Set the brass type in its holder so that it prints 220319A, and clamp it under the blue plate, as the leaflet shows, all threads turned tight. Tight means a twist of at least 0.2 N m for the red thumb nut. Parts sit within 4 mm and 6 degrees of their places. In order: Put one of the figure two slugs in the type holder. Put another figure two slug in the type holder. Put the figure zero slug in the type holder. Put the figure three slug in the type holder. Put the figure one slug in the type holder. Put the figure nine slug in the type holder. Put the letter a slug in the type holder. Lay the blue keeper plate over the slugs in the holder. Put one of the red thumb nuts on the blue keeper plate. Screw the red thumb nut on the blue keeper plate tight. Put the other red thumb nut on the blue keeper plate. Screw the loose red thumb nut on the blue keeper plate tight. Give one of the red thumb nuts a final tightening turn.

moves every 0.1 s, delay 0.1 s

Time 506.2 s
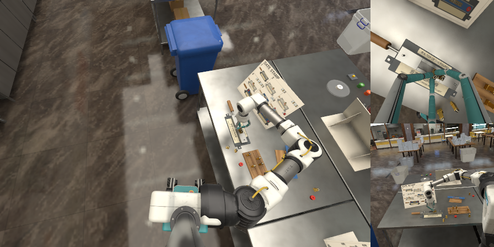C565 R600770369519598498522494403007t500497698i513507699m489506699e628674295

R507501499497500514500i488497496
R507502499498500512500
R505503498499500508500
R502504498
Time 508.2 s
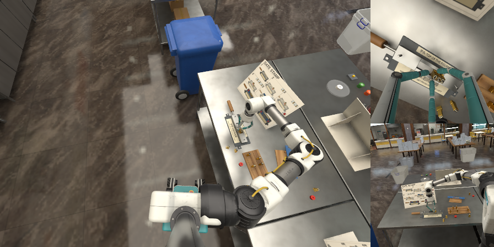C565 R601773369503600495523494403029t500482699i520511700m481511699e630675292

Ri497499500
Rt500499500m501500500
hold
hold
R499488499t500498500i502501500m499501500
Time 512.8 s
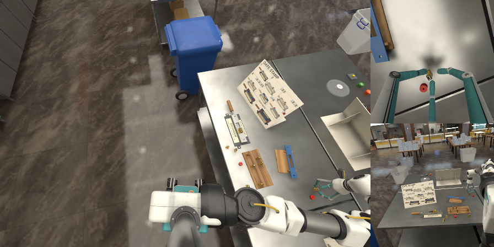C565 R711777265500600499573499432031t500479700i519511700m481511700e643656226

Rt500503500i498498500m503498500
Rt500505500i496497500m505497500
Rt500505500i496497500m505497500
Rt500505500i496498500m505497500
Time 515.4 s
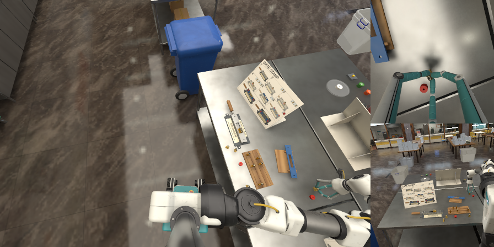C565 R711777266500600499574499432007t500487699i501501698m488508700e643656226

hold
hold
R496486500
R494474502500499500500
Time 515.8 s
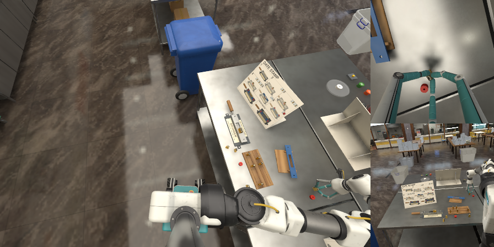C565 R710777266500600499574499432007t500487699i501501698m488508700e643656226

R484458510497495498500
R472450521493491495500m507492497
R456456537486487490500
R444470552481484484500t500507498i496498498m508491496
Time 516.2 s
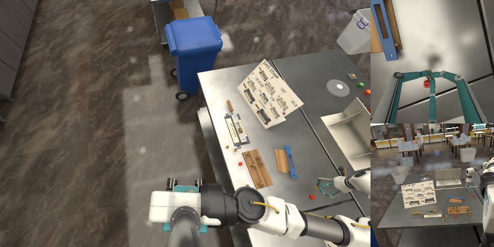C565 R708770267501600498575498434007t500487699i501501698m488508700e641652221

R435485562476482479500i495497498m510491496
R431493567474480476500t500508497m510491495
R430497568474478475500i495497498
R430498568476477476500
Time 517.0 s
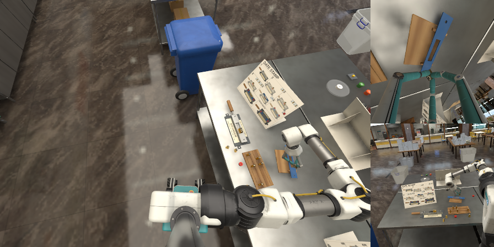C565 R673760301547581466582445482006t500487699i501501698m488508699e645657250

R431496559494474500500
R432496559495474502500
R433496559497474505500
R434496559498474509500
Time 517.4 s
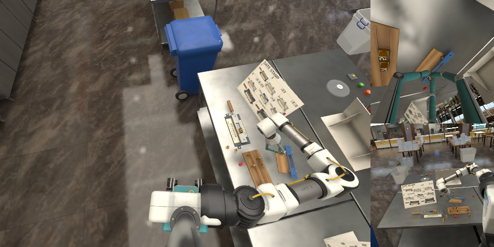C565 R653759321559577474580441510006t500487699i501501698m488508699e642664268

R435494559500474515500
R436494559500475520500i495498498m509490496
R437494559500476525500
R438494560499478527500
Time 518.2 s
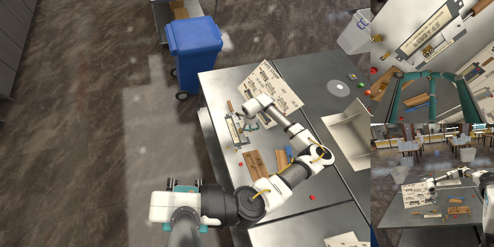C565 R610758362530595498579476556006t500487699i501501698m488507699e633669289

R472526526498491508500
R484525513
R494517503
hold
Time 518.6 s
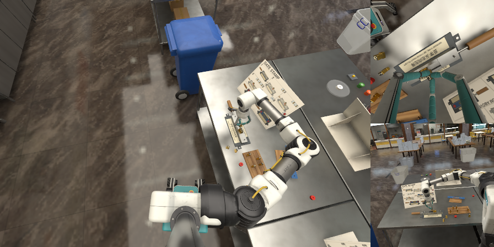C565 R599765373519598497574488566006t500487699i501501698m488507699e627674298

Ri496498498
R499500499
hold
hold
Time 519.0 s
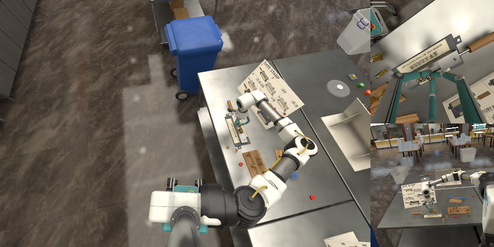C565 R599768374518598498574488566006t500487699i501501698m488507699e626675298

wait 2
R500498499i497499499
R501499498
R502499498
R501499498
hold
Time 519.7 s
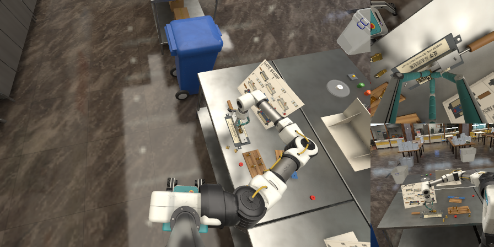C565 R599768373518598498574488566007t500487699i501501698m488508699e626675298

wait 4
R499499498500500499500
R499501497499500499500
R498503496499500498500
R498504496
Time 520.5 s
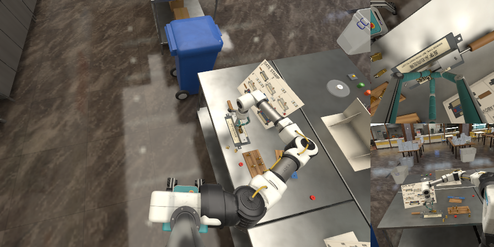C565 R600768373519598497574488566007t500487699i501501698m488508699e626675298

R498504497499500499500
R498502498499500501500
R498501499499500503500
R501500500498500508500
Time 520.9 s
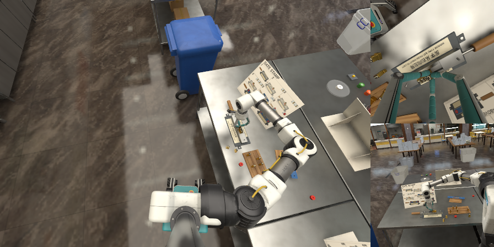C565 R599770372519598496574488566007t500487699i501501698m488508699e626675299

R505500500498500512500
R507501499498500513500
R507502498498500511500
R504503498499500508500
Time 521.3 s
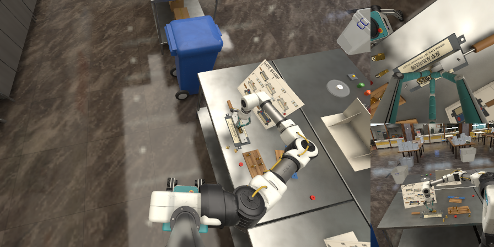C565 R600771372508599494575498566007t500487699i501501698m488508699e627676297

R501504498
R500505499
R499504499
R499502499
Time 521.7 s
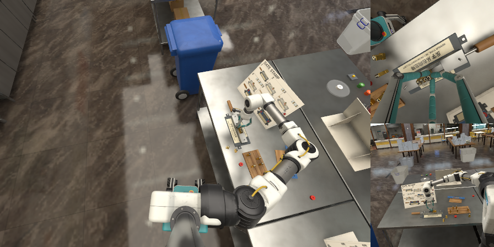C565 R601772372503600493575503566007t500487699i501501698m488508699e627677295

hold
hold
Rt500504499i499499500m505495498
Rt500499500i500500501m500500501
Ri501500500m499500500
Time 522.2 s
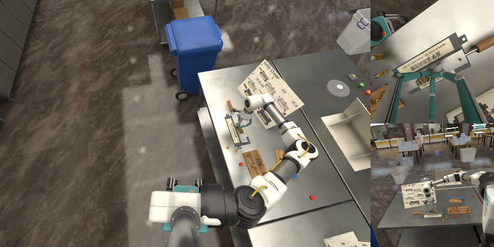C565 R601773372503600493575503566007t500487699i502501698m488508699e627677295

Rt500498500i501501500m499500500
Rt500498500i502501499m498500499
Rt500497500i503502500m498501500
Rt500494500i511506501m494503500
Rt500496500i513507501
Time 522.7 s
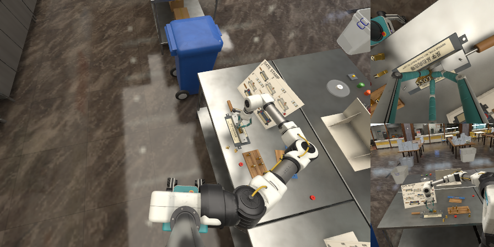C565 R601773372503600493575503566013t500483699i504502698m485509699e627677295

Rm498501500
Ri505503500m501499500
hold
hold
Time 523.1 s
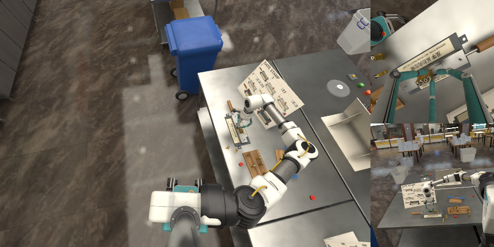C565 R601773372503600493575503566028t500479699i516509699m481511700e627677295

R499489499t500498500i502501500m499501500
R498479497501501499500
R496467487509505497500
R493463474519510495500m499500500
R489469457529516494500
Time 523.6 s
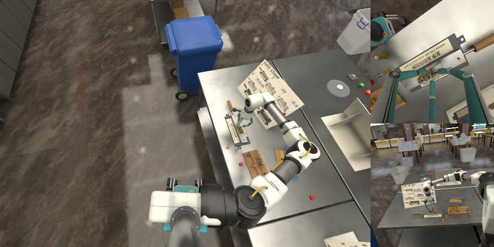C565 R601770372503600494575502566031t500478700i519511699m481511700e629675293

R484481442534520495500
R478490431529525499500
R474495426519529504500
R474496427501531510500
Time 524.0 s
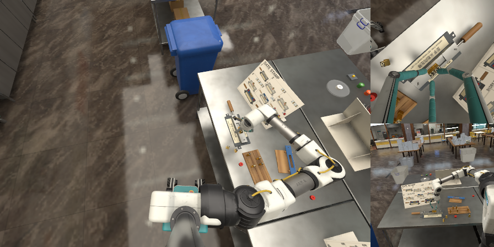C565 R598761359513596525586477546032t500477700i519511699m480511700e640668272

R477498433486531514500
R482505444477527515500
R487514456475522514500e500501501
R491519471481515510500
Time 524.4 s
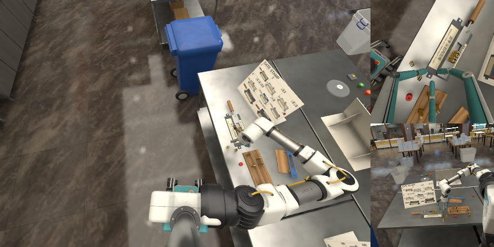C565 R591761338509598518598488516032t500477700i519511699m480511700e643665264

R495519483488509506500
R497513492
R498507496
hold
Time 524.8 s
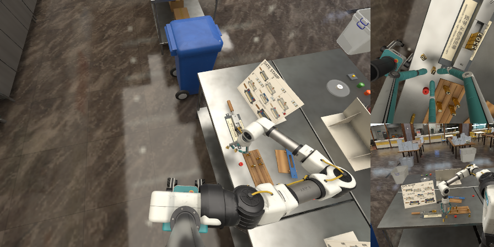C565 R588767329501600500600499504032t500477700i519511699m480511700e643667265

hold
hold
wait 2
R498504499500498500500t500503499i497498499m504498499
R498510499500496501500t500507498i492495498m509495497
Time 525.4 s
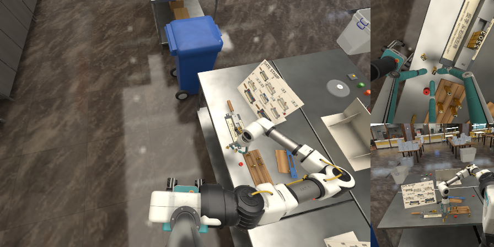C565 R588768329501600500600499504032t500477699i519511699m480511700e643667265

R499518499500495501500t500502500i498499500m503498499
R499521499500495501500t500498501i503502501m497502501
R499520498
R499515499i503502501
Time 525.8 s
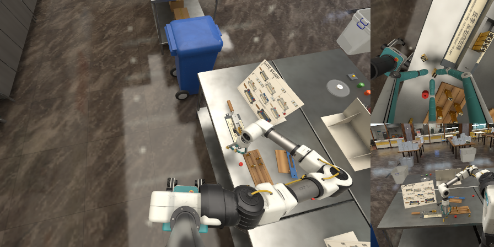C565 R588773329500600499600500509027t500480699i517510699m483510699e642669266

hold
hold
hold
Rt500502500i498499500m502499500
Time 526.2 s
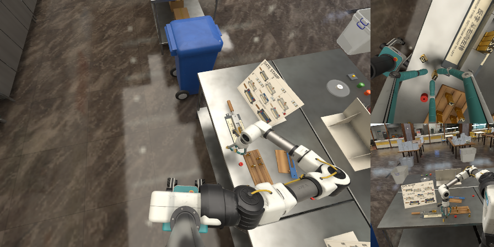C565 R588777329499600500600501510030t500479699i519511700m482511699e642670267

Rt500505500i496498500m504498500
R499499499i496497500
Rt500505500i496497500m504498500
Rt500505500i496498500m504497500
Rt500505500i495498500
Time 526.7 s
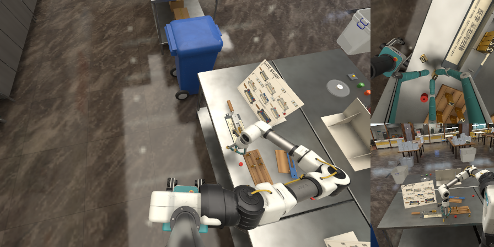C565 R588777329499600500600501510020t500485699i514508699m486509699e642670267

Rt500505500i499500500m499500500
Rt500505500m499501500
Rt500505500
Rt500505500
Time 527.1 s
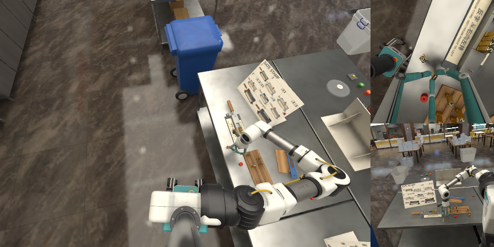C565 R588777329499600500600501510014t500492699i513507700m485508700e642670267

Rt500501500i498499499m502499499
Rt500503498i493496497m507496497
Rt500506497i488494496m511494496
Rm511495496
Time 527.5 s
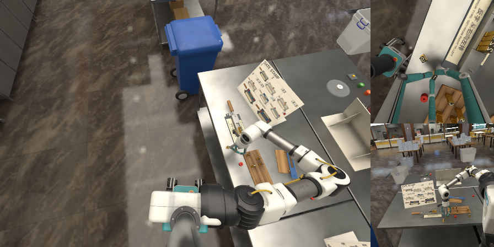C565 R588777329499600500600501510010t500496699i512506699m486507699e642670267

hold
hold
R499489499
R499478500502502499500
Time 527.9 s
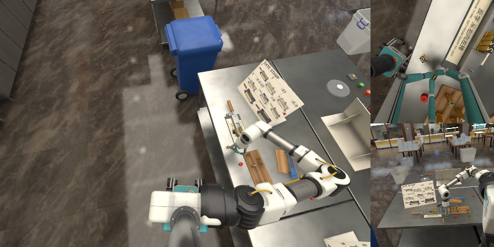C565 R588777329499600500600501510007t500497698i511505699m487506699e642670267

R499464504507510497500t500504498
R500456509514519494500
R502459519522527494500
R504467528527532495500
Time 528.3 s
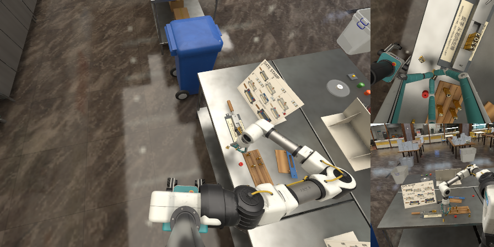C565 R588767331503600508600497498007t500497698i511505699m487506699e643667264

R506479537527536499500
R507487544524539504500
R509492549519542509500
R510494552513543513500
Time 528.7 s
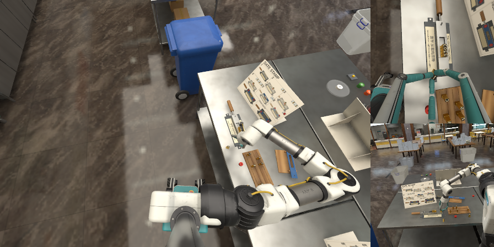C565 R592760345512594531591501460007t500497698i511505699m487506699e644665262

R511494554505544514500e491511529
R511494556497544513500e485514543
R510494558488544510500e476518560
R509497557481542506500e465520574
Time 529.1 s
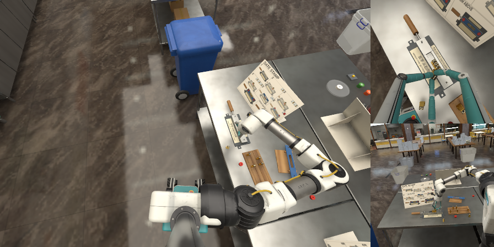C565 R596759362514595530562515423007t500497698i511505699m487506699e641669271

R506507549480537502500
R503519538482531500500
R500524522488521498500
R499523510494512498500
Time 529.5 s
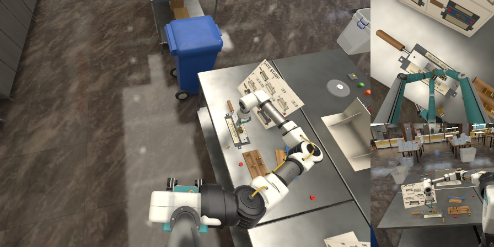C565 R599762374517599503526498404007t500497698i511505699m487506699e630675293

R499515502
R500508499500502499500t500503499i489496496m511496497
hold
hold
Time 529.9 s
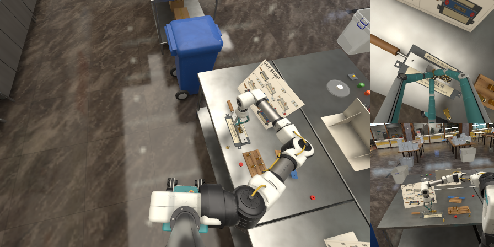C565 R599767376518598498519494402007t500497698i511505699m487506699e625678299

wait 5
R499499498i488496496
R500500497498500500500
R501502495497501500500
R500503496
